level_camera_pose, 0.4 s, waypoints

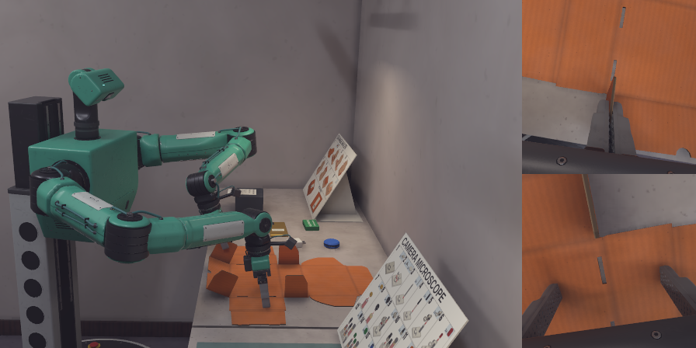R 26 741 1505, 15 99 1, 4 0 -100, 109. L -98 688 1726, 34 94 2, 5 0 -100, 2. Base. Camera 757, 1 26 97, 100 -2 0
R507685626515599501504500400109 L475672681534594502505500400002 B500500500

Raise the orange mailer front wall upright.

R506689626515599501505500400110 L484673682510599500505499400004
